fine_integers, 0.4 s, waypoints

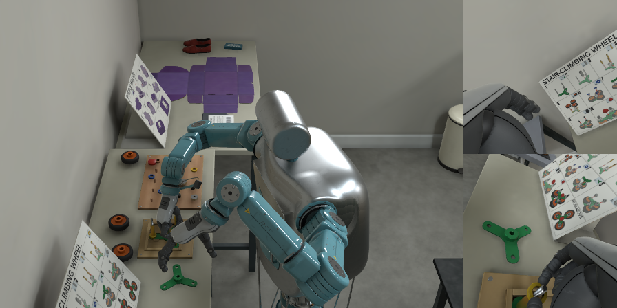R 410 -156 63, -21 5 -98, 74 66 -13, 10, tips 18 29 106, 18 63 108, 6 44 66. L 464 327 422, 0 0 -100, -100 0 0, 96, tips 15 12 123, 21 -106 124, 4 -106 125. Base. Camera 668 1327 1437, -24 -78 -58, -96 29 0
41030,-15563,6297,-12196,-26590,621,979,1757,2900,10633,1817,6316,10846,636,4442,6589,46400,32743,42250,22215,-22206,3,9600,1520,1198,12310,2116,-10569,12423,409,-10623,12529,0,0,0

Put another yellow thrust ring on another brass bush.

41046,-15623,3000,-12209,-26594,605,671,1745,3048,10483,1863,5949,10724,638,4442,6514,46374,32757,42276,22216,-22206,4,9600,1520,1198,12310,2116,-10569,12423,409,-10624,12528,-3,-10,-2
